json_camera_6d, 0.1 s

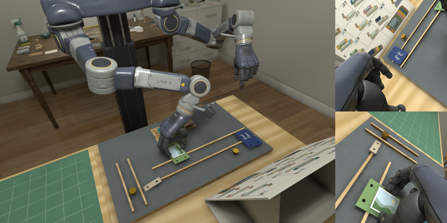R 27 133 692, 11 84 53, -90 31 -31, 39, tips 15 20 124, 24 74 125, 6 74 125, -10 40 66, -22 39 60. L 287 -121 789, 7 79 61, -1 -61 79, 35, tips 15 -12 124, 15 -81 125, 6 -43 74, -10 -40 66, -22 -39 59. Base. Camera 571, -6 -79 -61
{"right": {"position": [0.027, 0.133, 0.692], "rotation": [0.423, 0.444, -0.790, -0.899, 0.313, -0.305], "gripper": 0.039, "thumb": [0.015, 0.020, 0.124], "index": [0.024, 0.074, 0.125], "middle": [0.006, 0.074, 0.125], "ring": [-0.010, 0.040, 0.066], "little": [-0.022, 0.039, 0.060]}, "left": {"position": [0.287, -0.121, 0.789], "rotation": [-0.998, 0.060, 0.029, -0.014, -0.614, 0.789], "gripper": 0.035, "thumb": [0.015, -0.012, 0.124], "index": [0.015, -0.081, 0.125], "middle": [0.006, -0.043, 0.074], "ring": [-0.010, -0.040, 0.066], "little": [-0.022, -0.039, 0.059]}, "base": [0.000, 0.000, 0.000]}

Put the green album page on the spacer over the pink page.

{"right": {"position": [0.027, 0.133, 0.692], "rotation": [0.422, 0.445, -0.790, -0.900, 0.313, -0.305], "gripper": 0.031, "thumb": [0.015, 0.024, 0.124], "index": [0.024, 0.069, 0.125], "middle": [0.006, 0.070, 0.125], "ring": [-0.010, 0.040, 0.066], "little": [-0.021, 0.039, 0.059]}, "left": {"position": [0.287, -0.120, 0.789], "rotation": [-0.998, 0.060, 0.029, -0.014, -0.614, 0.789], "gripper": 0.036, "thumb": [0.015, -0.012, 0.124], "index": [0.015, -0.082, 0.125], "middle": [0.006, -0.043, 0.074], "ring": [-0.010, -0.040, 0.066], "little": [-0.021, -0.039, 0.059]}, "base": [0.000, 0.000, 0.000]}
